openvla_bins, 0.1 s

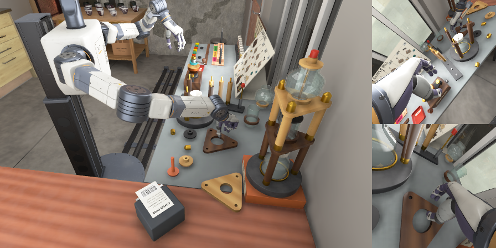R 172 36 1053, -1 79 61, 68 -44 58, 39, tips 15 20 124, 24 74 125, 7 74 125, -10 40 66, -21 39 60. L -62 -417 1249, 0 79 61, -87 -30 40, 45, tips 15 -16 125, 24 -77 126, 6 -77 125, -10 -40 66, -22 -39 60. Base. Camera 710, 0 -79 -61

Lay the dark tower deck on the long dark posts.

128 128 128 128 128 128 104 128 128 128 128 128 128 128 128 128 128 128 128 128 128 128 128 128 128 128 128 128 120 128 128 128 128 128 128 128 128 128 128 128 128 128 128 128 128 128 128
